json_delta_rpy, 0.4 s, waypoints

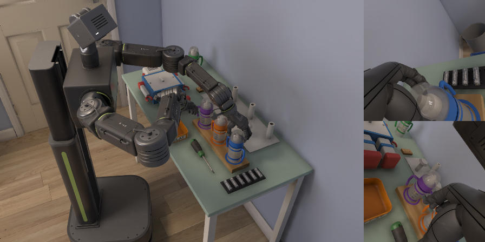R 401 -79 203, 0 0 -100, 64 77 0, 80, tips 13 -7 104, 18 85 106, 3 86 105, -10 86 102, -23 85 87. L 613 -162 154, 0 0 -100, -86 50 0, 50, tips 12 -6 104, 21 -70 106, 5 -69 105, -9 -36 47, -18 -35 43. Base. Camera 286 -1137 1147, 7 74 -67, 100 -9 0

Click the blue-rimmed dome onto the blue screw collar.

{"right": {"position": {"x": -0.5, "y": 0.1, "z": 0.2}, "grip": 0.99, "thumb": {"thumb_x": 0.0, "thumb_y": -0.2, "thumb_z": 0.4}, "index": {"index_x": -0.1, "index_y": -0.2, "index_z": -0.2}, "middle": {"middle_x": 0.1, "middle_y": 0.8, "middle_z": -0.2}, "ring": {"ring_x": 0.0, "ring_y": 0.2, "ring_z": 0.0}, "little": {"little_x": -0.4, "little_y": 0.1, "little_z": -0.1}}, "left": {"position": {"x": -0.8, "y": -0.4, "z": 0.7}, "grip": 0.44, "thumb": {"thumb_x": 1.0, "thumb_y": -16.5, "thumb_z": -1.3}, "index": {"index_x": -1.6, "index_y": 7.3, "index_z": -0.9}, "middle": {"middle_x": 0.1, "middle_y": 8.7, "middle_z": -1.0}, "ring": {"ring_x": -0.1, "ring_y": -0.2, "ring_z": -0.4}, "little": {"little_x": 0.3, "little_y": 0.0, "little_z": 0.1}}}
